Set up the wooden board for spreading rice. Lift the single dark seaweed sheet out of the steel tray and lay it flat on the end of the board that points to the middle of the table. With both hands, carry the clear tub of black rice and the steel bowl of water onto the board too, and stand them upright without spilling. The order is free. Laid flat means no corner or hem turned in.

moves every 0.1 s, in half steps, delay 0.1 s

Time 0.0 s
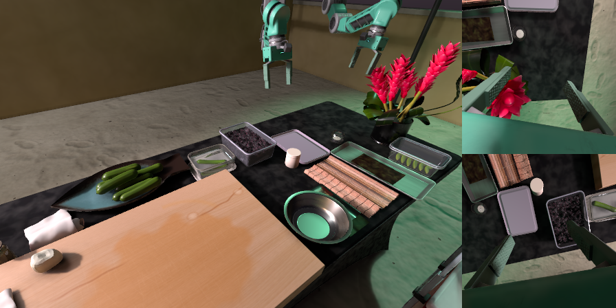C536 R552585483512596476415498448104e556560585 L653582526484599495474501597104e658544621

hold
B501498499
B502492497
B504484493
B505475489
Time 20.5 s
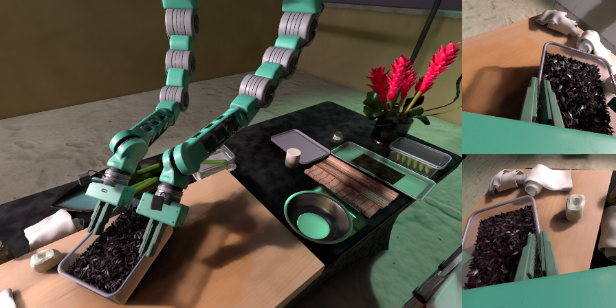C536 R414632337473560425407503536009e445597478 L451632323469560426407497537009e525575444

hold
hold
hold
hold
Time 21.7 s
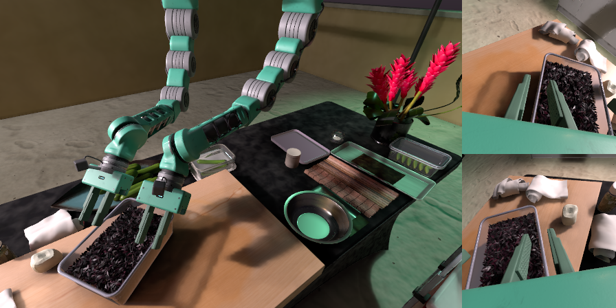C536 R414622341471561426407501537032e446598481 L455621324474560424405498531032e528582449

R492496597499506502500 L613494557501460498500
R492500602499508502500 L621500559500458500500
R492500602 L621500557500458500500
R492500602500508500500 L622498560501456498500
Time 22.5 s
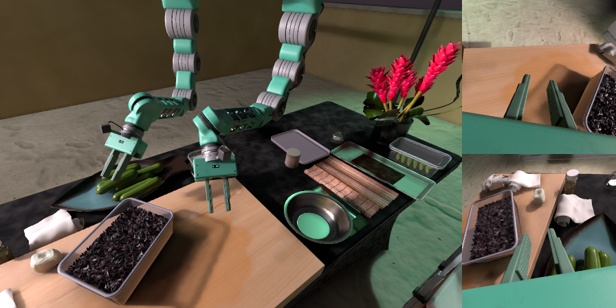C536 R412619376465560428410500544032e450612512 L495618344512560421401499484032e544601470

R490500601500508500500 L620500563501456498500
R492502602500508500500 L620500563501456498500
R493500596499506502500 L622500564501456498500
R493502587499506502500 L620502565501456498497
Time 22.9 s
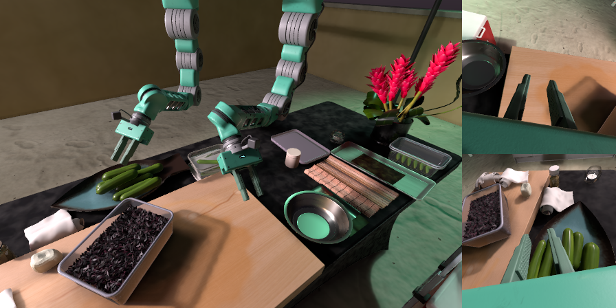C536 R411619398461559430413500549032e453613530 L521618358535560429411499455032e551605478

R492502566 L620508568501456498500
R495500545502504501500 L619508567501456498496
R498500521 L619510567501456498500
L617512566501458498500
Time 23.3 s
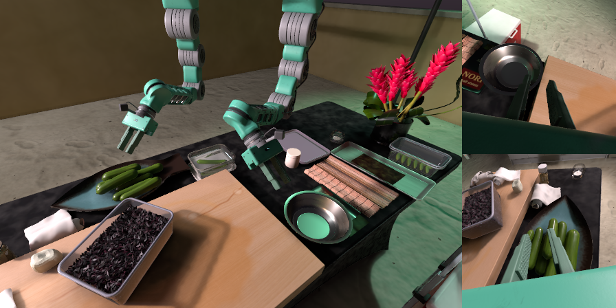C536 R410619412458559431414499551032e456612543 L544619370554560441426499432028e557607485

L616514568501458498500
R500500500 L615516569501458498500
L615516569502456496500
L615516569502456496496
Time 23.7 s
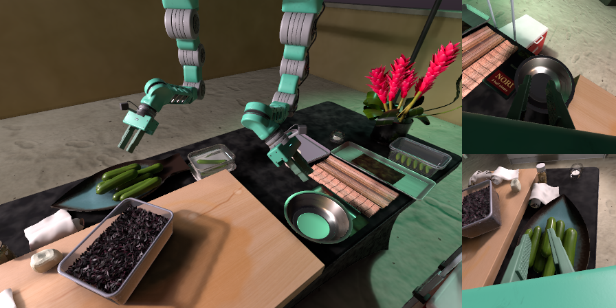C536 R410619413458559431414499551032e456612544 L566621383568560458447500415028e563608492

L615514569501456498500
L614514571501458498495
L613514573501458498500
L611516572501458498495
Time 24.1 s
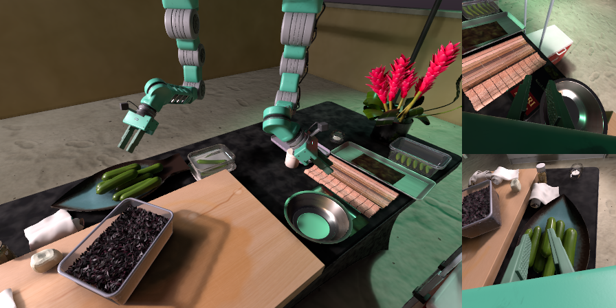C536 R410619413458559431414499551032e456612544 L586623394576560476470500405028e566608497

L610516571501458498500
L610514571501458498500
L610514571501458498500
L610514571501458498500
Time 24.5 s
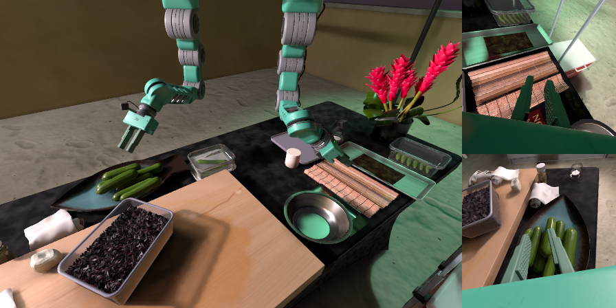C536 R410619413458559431414499551032e456612544 L609626409580560500500500400021e567609501

L606518569501458498500
L602520567501460498500
L599530565501464498500
L595536564501470498500
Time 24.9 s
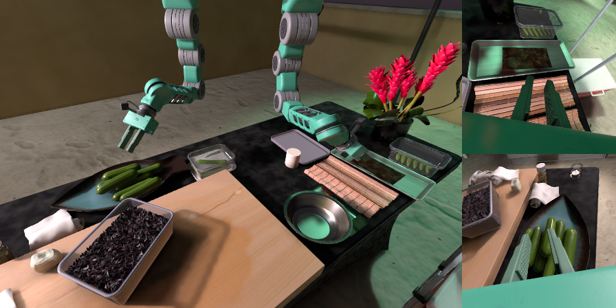C536 R410619413458559431414499551032e456612544 L630629422577560522527501404021e567609500

L591546559501474498500
L587550557501476498500
L581550552501478498500
L575546546500482500500
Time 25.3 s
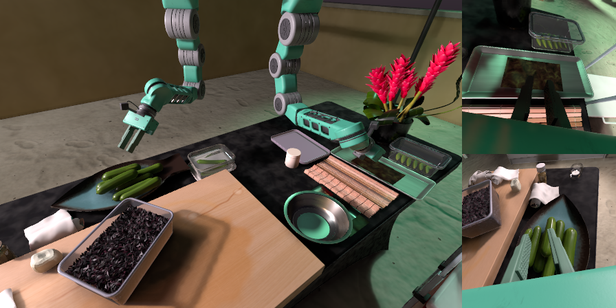C536 R410619413458559431414499551032e456612544 L648637433572559536544501410021e568610498

L558538535500486500500
L541526526500490500500
L520514513
L509506505
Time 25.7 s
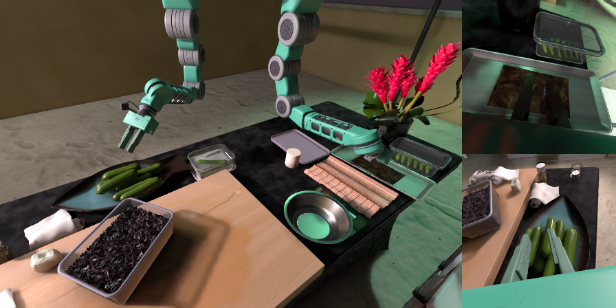C536 R410619413458559431414499551032e456612544 L659644441568559544554501416021e570611495

hold
hold
hold
L500506500
L502512501
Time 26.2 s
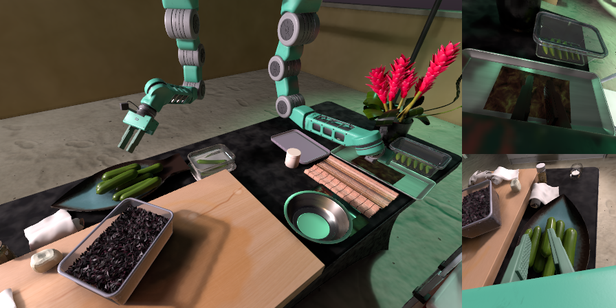C536 R410619413458559431414499552032e456612544 L660645441568559544554501416021e570611495

L504524502
L504534502
L504542502
L504540502
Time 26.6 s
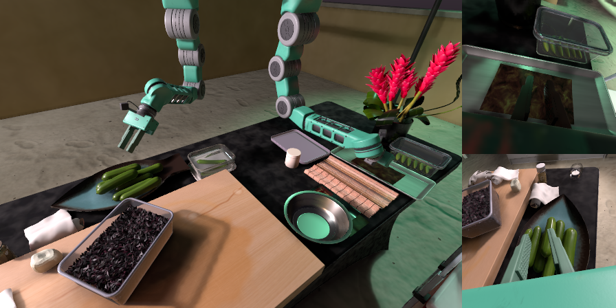C536 R410619413458559431414499552032e456612544 L661649441568559544554501416021e570611495

L504532502498500499500
L504520502
L502510501
hold
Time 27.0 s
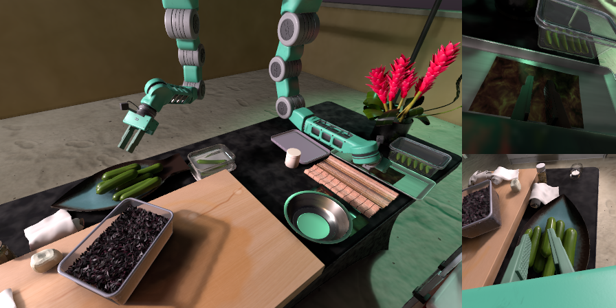C536 R410619413458559431414499552032e456612544 L662655442568559544554500416021e570612495

hold
hold
L500502500
L500504500
L500506500
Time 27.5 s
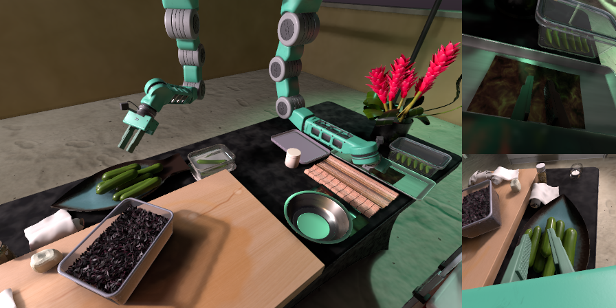C536 R410619413458559431414499552032e456612544 L662656442568559544554500416021e570612495

L500508500
hold
L500506500500500500497
hold
hold
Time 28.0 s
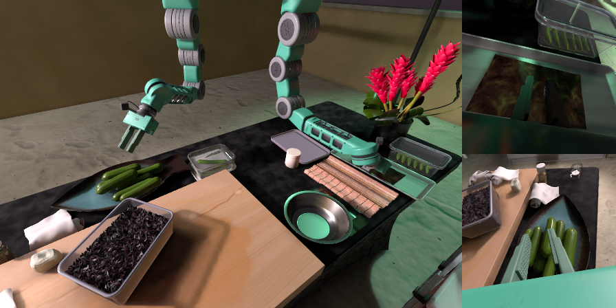C536 R410619413458559431414499552032e456612544 L662657441568559544554500416021e570612495

L499506502500500500496
hold
hold
L496506503502500501491
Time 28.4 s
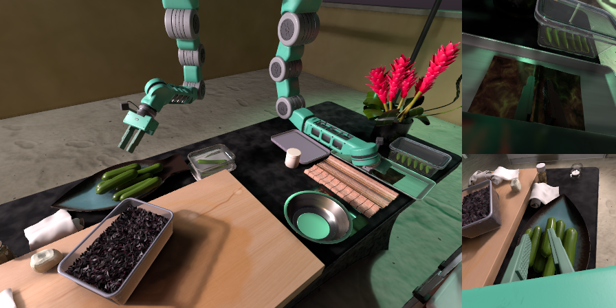C536 R410619413458559431414499552032e456612544 L662657441569558544554499416017e570612495

L496508503501500503491
L497508501499500502493
hold
L499508502500500500495
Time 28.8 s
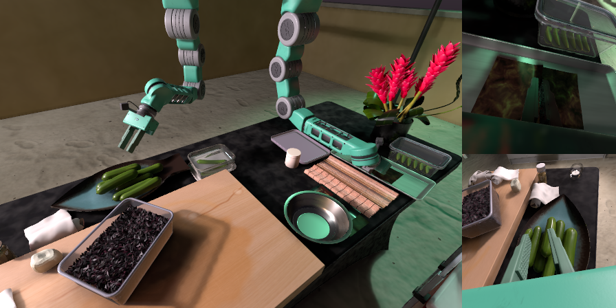C536 R410619413458559431414499552032e456612544 L662657441568559544554500416003e570612495

hold
hold
hold
L499496502
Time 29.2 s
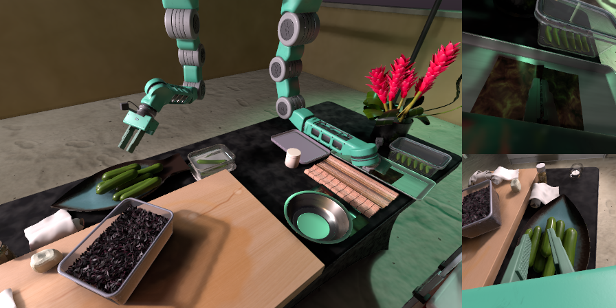C536 R410619413458559431414499552032e456612544 L662657441569558544554499416001e570612495

L496488503
L497466501
L496448498500502500500
L484430492500504500500
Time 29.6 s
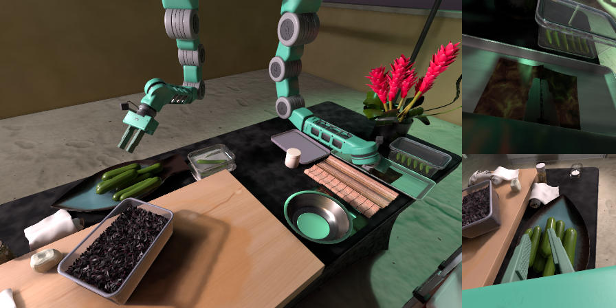C536 R410619413458559431414499552032e456612544 L662655442568558544554500416001e570612495

L467424485500508500500
L443426475500512500500
L426430468500516500500
L414430462501518498500
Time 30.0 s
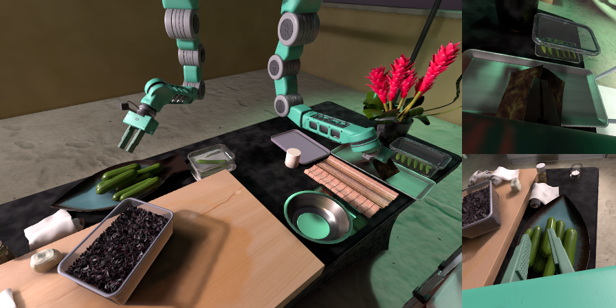C536 R410619413458559431414499552032e456612544 L656641439570559540550499413001e568611498

L410432460503520499500
L408440456503522499500
L404450454500524500500
L399466452500526500500
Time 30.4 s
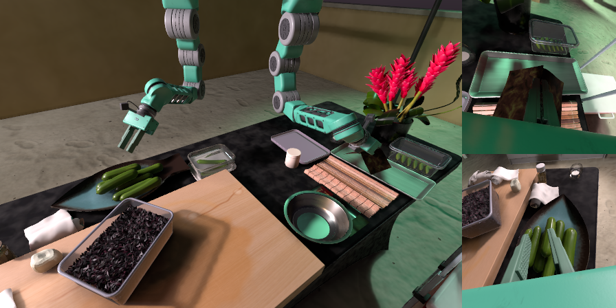C536 R410619413458559431414499552032e456612544 L639628432576558530537500407001e566609502

L393480451500528500500
L389490449501532498500
L387498448501534498500
L388502446500534500500
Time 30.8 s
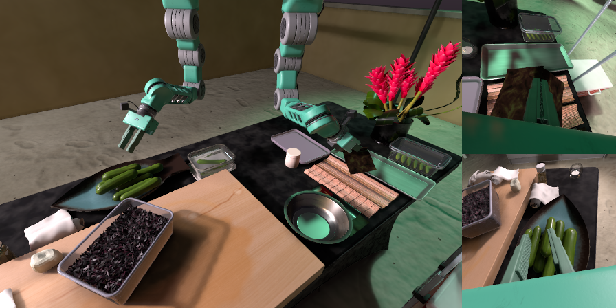C536 R410619413458559431414499552032e456612544 L621623424580558518522499402001e567608505

L387502445500534500500
L387500445500532500500
L384502446500534500500
L384502446500534500500
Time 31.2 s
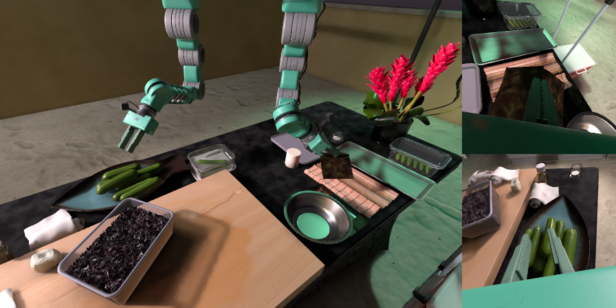C536 R410619413458559431414499552032e456612544 L597622413582557497497499400001e568608504

L384502446500534500500
L384502446501534498500
L382500445500534500500
L380500444500534500500
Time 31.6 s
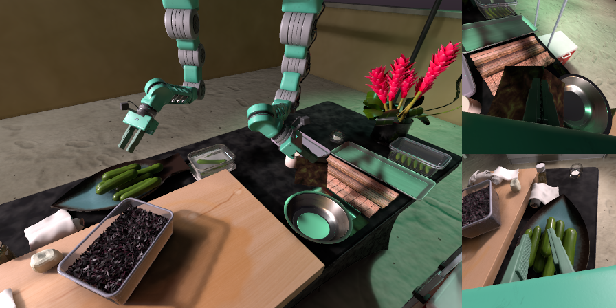C536 R410619413458559431414499552032e456612544 L574622403580556479475500403001e566608498

L380500444500536500500
L379502446500536500500
L379502446500536500500
L379500446498534499500
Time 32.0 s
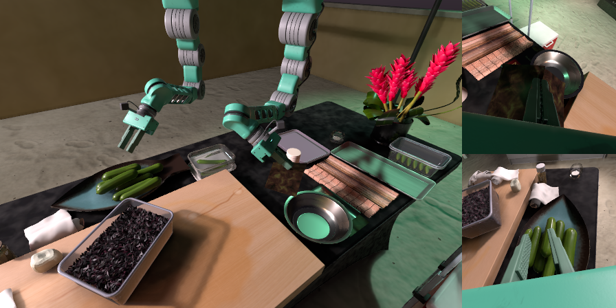C536 R410619413458559431414499552032e456612544 L551622393574556462454500411001e560608491

L379502446498534499500
L377502447500536500500
L380506448500534500500
L386514451500532500500
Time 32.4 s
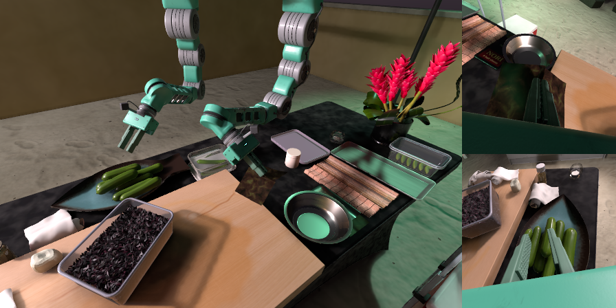C536 R410619413458559431414499552032e456612544 L528622383564555447436501423001e552607484

L393528455500528500500
L401542460500526500500
L413554463500522500500
L425562470499518502500
